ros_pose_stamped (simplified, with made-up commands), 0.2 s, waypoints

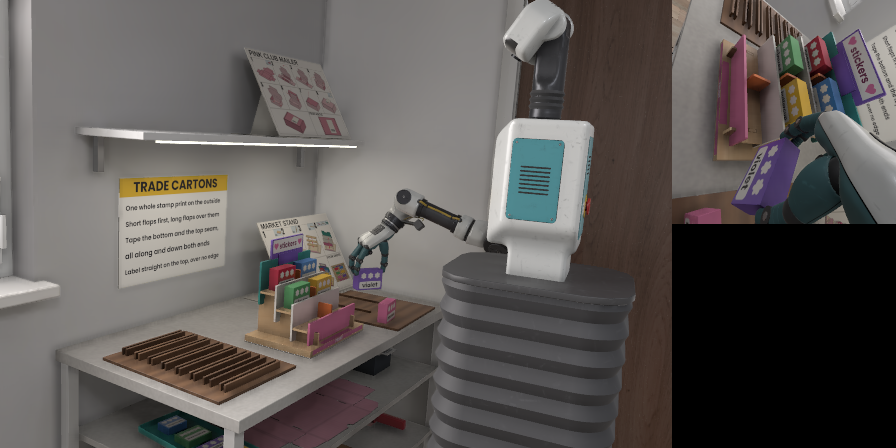R 488 -398 177, 14 -10 -98, 60 80 0, 79, tips 16 1 125, 24 95 126, 6 95 125, -10 43 56, -22 41 51. Base. Camera -155 1289 575, 41 -90 -15, -91 -42 6
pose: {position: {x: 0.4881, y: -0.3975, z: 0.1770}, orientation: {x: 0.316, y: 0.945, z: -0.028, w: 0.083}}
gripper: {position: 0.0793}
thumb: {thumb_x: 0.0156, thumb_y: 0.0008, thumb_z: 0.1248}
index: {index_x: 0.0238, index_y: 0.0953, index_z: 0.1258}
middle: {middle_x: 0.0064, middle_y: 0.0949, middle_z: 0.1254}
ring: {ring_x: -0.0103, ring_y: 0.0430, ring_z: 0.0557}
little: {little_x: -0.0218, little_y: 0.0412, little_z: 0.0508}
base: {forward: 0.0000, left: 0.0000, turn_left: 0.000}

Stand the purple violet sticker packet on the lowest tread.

pose: {position: {x: 0.4943, y: -0.3616, z: 0.1811}, orientation: {x: 0.237, y: 0.968, z: -0.020, w: 0.085}}
gripper: {position: 0.0648}
thumb: {thumb_x: 0.0152, thumb_y: 0.0127, thumb_z: 0.1256}
index: {index_x: 0.0236, index_y: 0.0904, index_z: 0.1265}
middle: {middle_x: 0.0073, middle_y: 0.0879, middle_z: 0.1254}
ring: {ring_x: -0.0106, ring_y: 0.0433, ring_z: 0.0556}
little: {little_x: -0.0218, little_y: 0.0421, little_z: 0.0508}
base: {forward: 0.0000, left: 0.0002, turn_left: 0.000}
